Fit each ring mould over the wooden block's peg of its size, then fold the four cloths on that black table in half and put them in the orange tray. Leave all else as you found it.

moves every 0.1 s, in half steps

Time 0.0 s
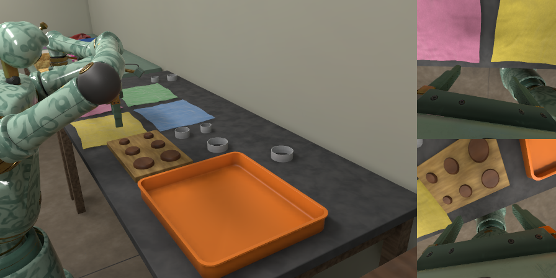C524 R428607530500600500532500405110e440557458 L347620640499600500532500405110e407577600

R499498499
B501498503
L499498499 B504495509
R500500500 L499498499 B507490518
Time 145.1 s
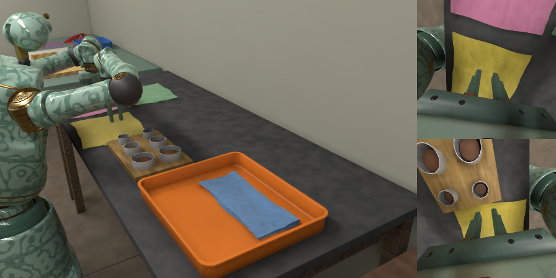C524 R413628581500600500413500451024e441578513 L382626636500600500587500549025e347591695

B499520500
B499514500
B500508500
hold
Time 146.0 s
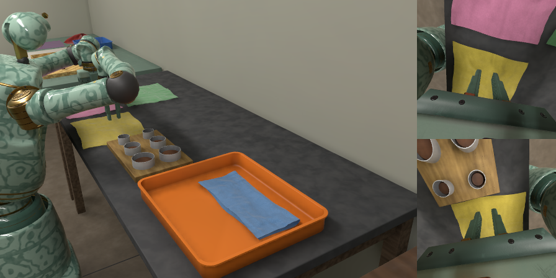C524 R410628585500600500413500451024e438578518 L380626640500600500587500549025e343591700

R496512501500502500500 L501512501500502500500
R494520503 L504522504
R494528505500502500500 L505528506500502500500
R494534505500504500500 L507532507501504499500
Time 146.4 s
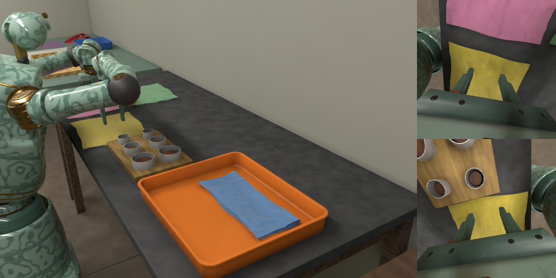C524 R409631586500600500412500452056e439580520 L380630641500600500588500548057e343593701

R494536505 L507536507501504499500
R494534505500502500500 L507534505
R496532504501502499500 L504532504500502500500
R496528501501502499500 L503528503
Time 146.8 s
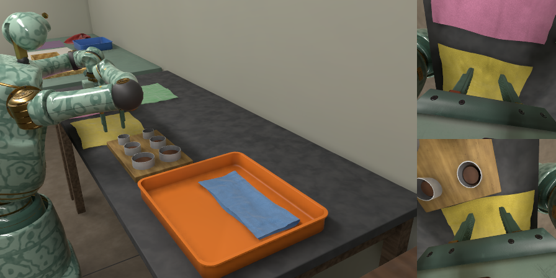C524 R408640587500600500411500454056e440585522 L382639643500600500589500546057e342597701

R497528500 L501528501
R499526501 L501526501
R499522501 L500524500
R497520500 L500520500
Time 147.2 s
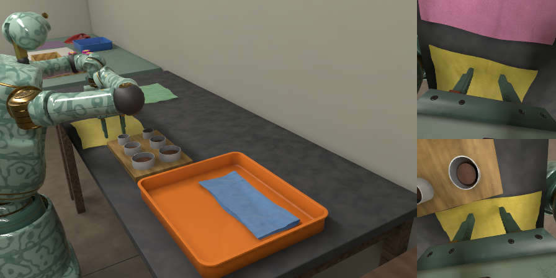C524 R408646588500600500411500454056e440588523 L383645643500600500589500546057e341601702

R499518499 L499518499
R500516500500502500500 L497516500
R500514500 L497514500
R499512499 L500510500
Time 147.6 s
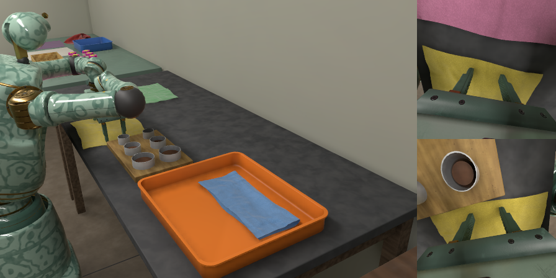C524 R408650588500600500411500455056e440591523 L382649643500600500589500546057e341603702

R499508499 L500508500
R500506500 L499506499
R500508500 L499504499
L499504499500502500497
